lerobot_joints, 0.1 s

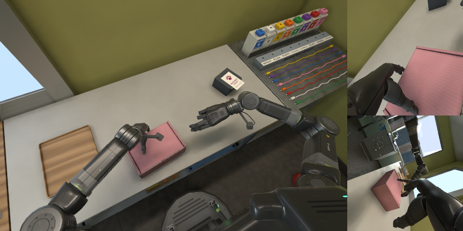R joints 55 62 -53 114 121 -46 -83, 439 -123 152, 42 47 -78, -27 88 39, 86, tips 15 -4 124, 24 97 126, 6 97 126, -10 40 66, -21 39 60. L joints 94 43 -97 104 74 -59 39, 498 118 80, -18 2 -98, -87 47 16, 96, tips 16 10 124, 24 -106 124, 6 -106 125, -10 -41 66, -21 -39 60. Torso joints 251. Base. Camera 180 170 859, 42 -26 -87, -46 -89 4
{"right_j1.pos": 55.5, "right_j2.pos": 61.7, "right_j3.pos": -52.7, "right_j4.pos": 113.8, "right_j5.pos": 121.0, "right_j6.pos": -45.6, "right_j7.pos": -83.3, "right_grip.pos": 90, "right_thumb_x.pos": 15.1, "right_thumb_y.pos": -4.2, "right_thumb_z.pos": 124.3, "right_index_x.pos": 23.6, "right_index_y.pos": 97.3, "right_index_z.pos": 125.8, "right_middle_x.pos": 6.3, "right_middle_y.pos": 96.6, "right_middle_z.pos": 125.7, "right_ring_x.pos": -9.9, "right_ring_y.pos": 40.4, "right_ring_z.pos": 65.8, "right_little_x.pos": -21.4, "right_little_y.pos": 39.2, "right_little_z.pos": 59.6, "left_j1.pos": 94.2, "left_j2.pos": 42.9, "left_j3.pos": -96.8, "left_j4.pos": 104.1, "left_j5.pos": 74.1, "left_j6.pos": -58.6, "left_j7.pos": 39.3, "left_grip.pos": 100, "left_thumb_x.pos": 16.2, "left_thumb_y.pos": 9.6, "left_thumb_z.pos": 123.8, "left_index_x.pos": 24.2, "left_index_y.pos": -105.9, "left_index_z.pos": 124.1, "left_middle_x.pos": 6.4, "left_middle_y.pos": -106.1, "left_middle_z.pos": 125.5, "left_ring_x.pos": -9.6, "left_ring_y.pos": -40.6, "left_ring_z.pos": 66.1, "left_little_x.pos": -21.4, "left_little_y.pos": -38.7, "left_little_z.pos": 59.6, "t1.pos": 251.0, "forward.pos": 0.0, "left.pos": 0.0, "turn_left.pos": 0.0}

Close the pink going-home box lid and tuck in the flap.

{"right_j1.pos": 48.0, "right_j2.pos": 68.3, "right_j3.pos": -47.9, "right_j4.pos": 113.0, "right_j5.pos": 130.4, "right_j6.pos": -40.3, "right_j7.pos": -89.4, "right_grip.pos": 90, "right_thumb_x.pos": 15.2, "right_thumb_y.pos": -4.4, "right_thumb_z.pos": 124.3, "right_index_x.pos": 23.7, "right_index_y.pos": 97.3, "right_index_z.pos": 125.8, "right_middle_x.pos": 6.3, "right_middle_y.pos": 96.8, "right_middle_z.pos": 125.7, "right_ring_x.pos": -10.0, "right_ring_y.pos": 40.3, "right_ring_z.pos": 65.5, "right_little_x.pos": -21.2, "right_little_y.pos": 39.2, "right_little_z.pos": 59.6, "left_j1.pos": 95.1, "left_j2.pos": 43.4, "left_j3.pos": -95.9, "left_j4.pos": 104.4, "left_j5.pos": 74.8, "left_j6.pos": -59.1, "left_j7.pos": 38.9, "left_grip.pos": 100, "left_thumb_x.pos": 18.2, "left_thumb_y.pos": 9.6, "left_thumb_z.pos": 123.8, "left_index_x.pos": 24.1, "left_index_y.pos": -106.6, "left_index_z.pos": 123.7, "left_middle_x.pos": 6.3, "left_middle_y.pos": -105.4, "left_middle_z.pos": 125.4, "left_ring_x.pos": -9.6, "left_ring_y.pos": -40.4, "left_ring_z.pos": 65.4, "left_little_x.pos": -21.4, "left_little_y.pos": -39.2, "left_little_z.pos": 59.3, "t1.pos": 250.5, "forward.pos": 0.0, "left.pos": 0.1, "turn_left.pos": 0.0}
